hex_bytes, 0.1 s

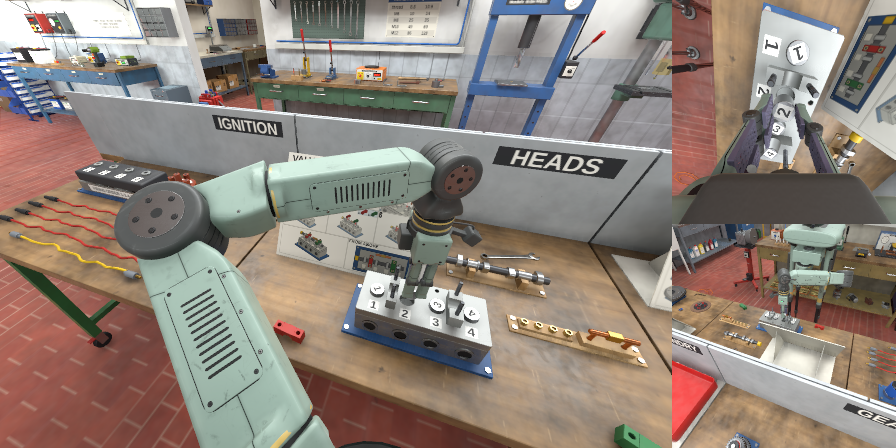R 154 407 333, 0 100 0, 8 0 100, 28. Base. Head 18 38. Camera 552, 0 62 79, 100 0 0

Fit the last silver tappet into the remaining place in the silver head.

7FF7FF811800800800FFF800800800800800
